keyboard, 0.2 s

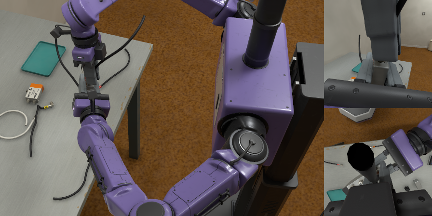R -158 897 824, 7 99 -12, -21 -10 -97, 11. L -179 940 855, -20 0 98, 95 26 20, 24. Camera 2049, 3 78 63, 100 -4 0

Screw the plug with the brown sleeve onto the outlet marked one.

R> a1 s1 k6 e21 l1 x11 L> x24
